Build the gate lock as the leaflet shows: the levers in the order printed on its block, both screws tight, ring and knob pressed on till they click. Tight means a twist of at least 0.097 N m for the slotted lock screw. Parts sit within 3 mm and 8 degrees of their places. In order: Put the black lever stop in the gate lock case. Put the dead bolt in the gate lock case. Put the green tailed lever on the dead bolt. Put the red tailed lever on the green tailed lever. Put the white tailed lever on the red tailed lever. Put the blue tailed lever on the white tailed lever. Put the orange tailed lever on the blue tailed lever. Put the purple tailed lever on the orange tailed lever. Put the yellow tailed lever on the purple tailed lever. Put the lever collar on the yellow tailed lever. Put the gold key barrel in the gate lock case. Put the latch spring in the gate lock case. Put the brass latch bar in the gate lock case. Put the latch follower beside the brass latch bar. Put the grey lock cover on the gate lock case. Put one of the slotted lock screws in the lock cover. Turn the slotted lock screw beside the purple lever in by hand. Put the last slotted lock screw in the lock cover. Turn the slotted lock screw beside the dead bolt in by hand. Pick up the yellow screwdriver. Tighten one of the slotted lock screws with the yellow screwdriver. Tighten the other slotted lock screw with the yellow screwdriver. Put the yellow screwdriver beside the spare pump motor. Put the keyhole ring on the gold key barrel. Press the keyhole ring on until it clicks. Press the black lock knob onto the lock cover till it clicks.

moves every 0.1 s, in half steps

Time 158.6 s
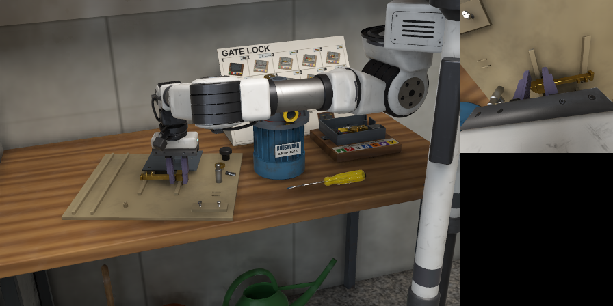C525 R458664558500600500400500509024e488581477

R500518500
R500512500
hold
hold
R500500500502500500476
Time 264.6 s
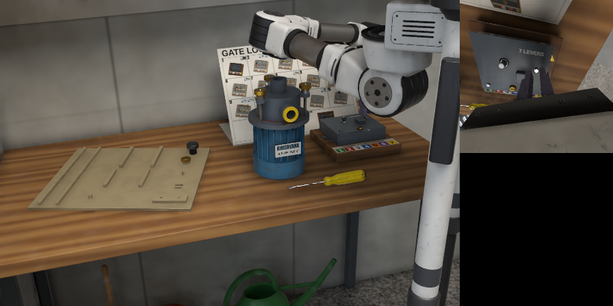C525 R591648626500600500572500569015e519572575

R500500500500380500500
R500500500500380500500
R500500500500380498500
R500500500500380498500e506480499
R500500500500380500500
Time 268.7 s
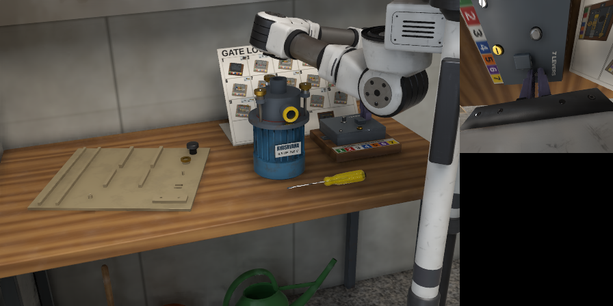C525 R591652626500600499471501596008e520573576

R500500502502616500500
R500500502502616500500
R500500502502616502500
R500500502502616502500
R500500502500616500500
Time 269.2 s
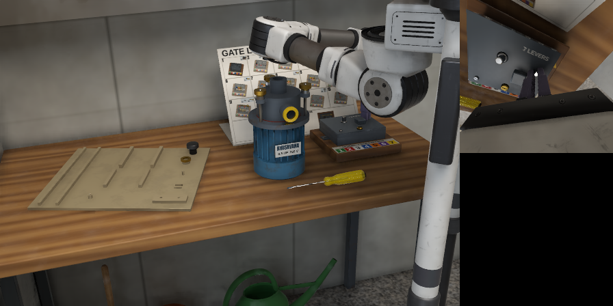C525 R591652626500600500570500571008e519576576

R500500500500616500500
R500500500502616500500
R500500500502616500500
R500500500500616502500
R500500500500616502500
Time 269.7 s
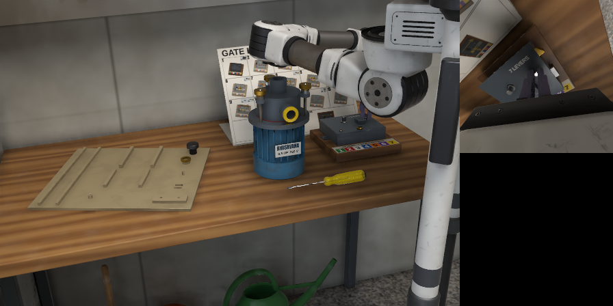C525 R591652626500600500599500483008e518578576

R500500500500610500510
R500500500500570500507
hold
hold
hold
hold
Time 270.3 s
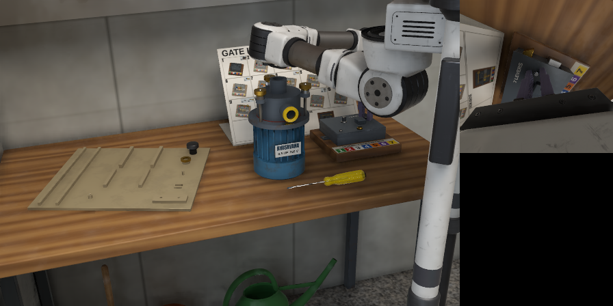C525 R591652626500600500577500436015e518579576

R500498500500498500500
R500484500500486500500
R500474500500466500500
R500480500500430500500
R500492500500398500500
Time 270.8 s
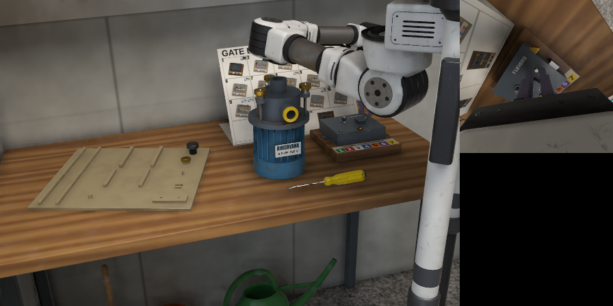C525 R591648626500600500595500469015e518576575

R500498500500382500500
R500500500500380500500
R500500500500380498500
R500500500500380498500
R500500500500380498500
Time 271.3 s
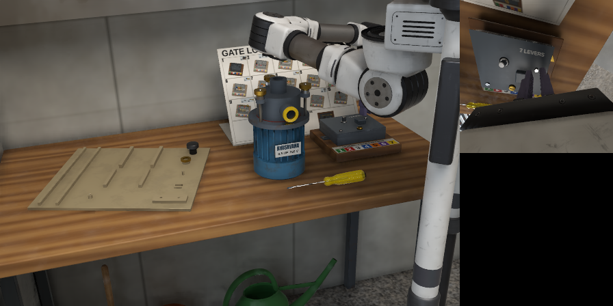C525 R591648626500600500570500571015e519573575

R500500500500380500500
R500500500500380500500
R500500500500380498500
R500500500500380498500
R500500500498380500500
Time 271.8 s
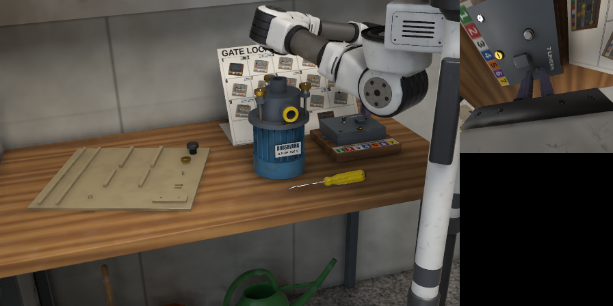C525 R591648626500600500467500594015e520569575

R500500500500380500500
R500500500500380500500
R500500500500380498500
R500500500500380498500
R500500500500380500500
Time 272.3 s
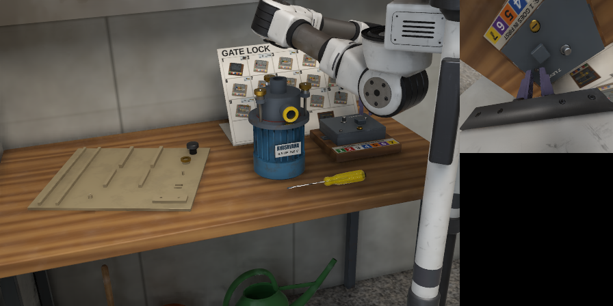C525 R591648626500600500401500512015e521565575

R500500500500380500500
R500500500500380500500
R500500500500380500500
R500500500500380500500
R500500500500380500500e498504500
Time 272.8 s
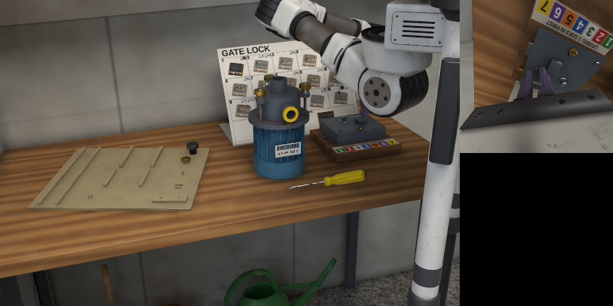C525 R591648626500600500445500416015e524559575

R500500500500380498500
R500502500500386498500
R500512500500414500500
R500526500500446500485
R500520500500474500500
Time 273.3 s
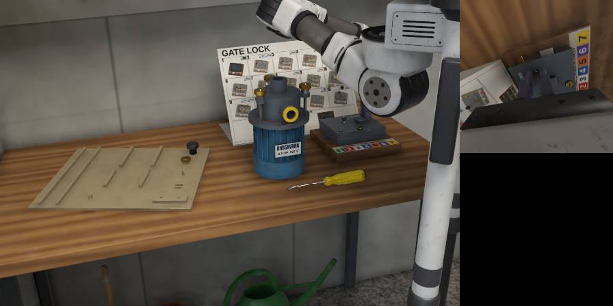C525 R591651626500600500520500402015e525559575

R500508500
hold
hold
hold
hold
hold
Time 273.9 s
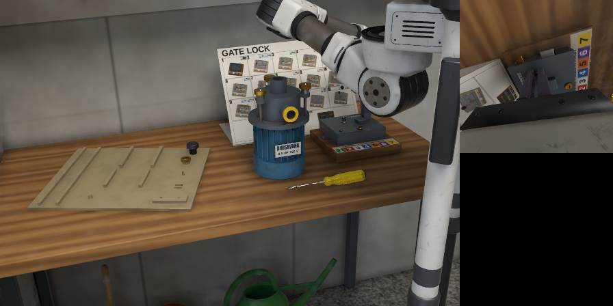C525 R591652626500600500521500402008e525559576

R500500500500548500500
R500500500500596500500
R500500500500616500500
R500500500500616500500
R500500500500616500500
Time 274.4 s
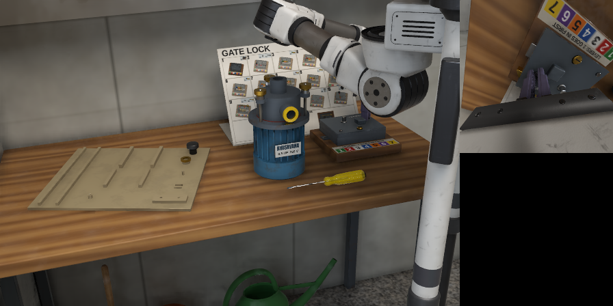C525 R591652626500600500438500422008e523563576

R500500500500616500500
R500500500500616500500
R500500500500618500500
R500500500502618500500
R500500500502616500500
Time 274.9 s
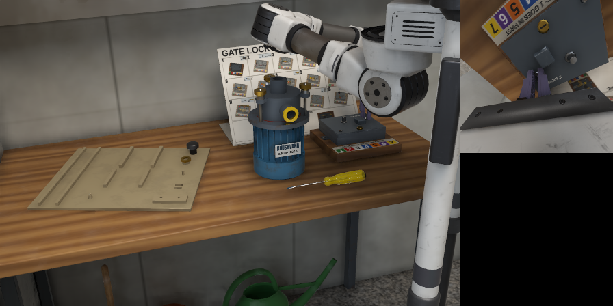C525 R591652626500600500402500518008e521568576

R500500500500616500500
R500500500500616502500
R500500500500616502500
R500500500500616500500
R500500500500618500500
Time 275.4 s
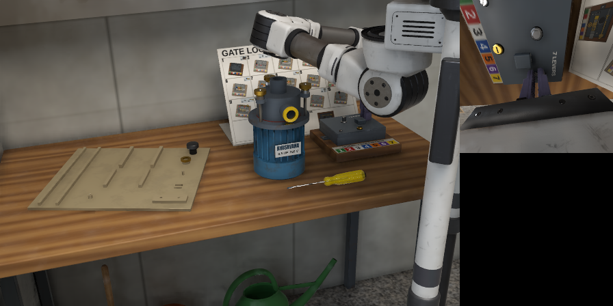C525 R591652626500600500469500595008e520572576

R500500500500618500500
R500500500500616500500
R500500502500616500500
R500500502500616500500
R500500502500616500500
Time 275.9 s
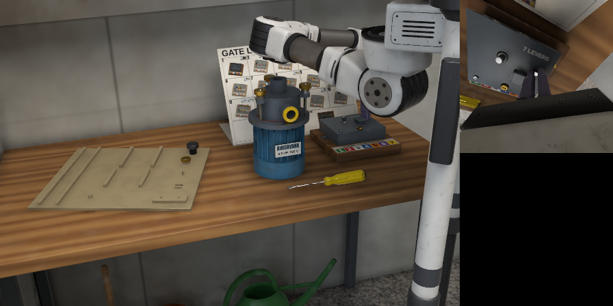C525 R591652626500600500569500572008e519575576

R500500502502618500500
R500500502502618500500
R500500502502616502500
R500500502502616502500
R500500502500616500500
